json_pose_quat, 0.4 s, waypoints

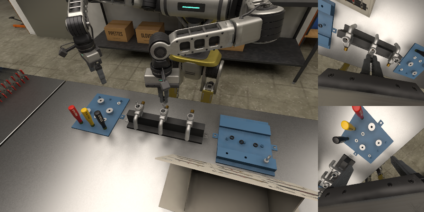R 454 -303 1056, 0 0 -100, -47 -88 0, 110. L 483 22 1043, 0 0 -100, 29 -96 0, 7. Base. Camera 896 223 1498, -60 -33 -73, -41 91 -8
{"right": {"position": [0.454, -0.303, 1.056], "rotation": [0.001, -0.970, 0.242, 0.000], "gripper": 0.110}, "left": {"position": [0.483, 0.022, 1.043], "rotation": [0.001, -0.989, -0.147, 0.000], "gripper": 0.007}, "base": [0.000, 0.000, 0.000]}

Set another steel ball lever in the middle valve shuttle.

{"right": {"rotation": [0.002, -0.970, 0.241, 0.000]}, "left": {"position": [0.483, 0.014, 1.031], "rotation": [-0.001, -0.989, -0.147, -0.001], "gripper": 0.000}}
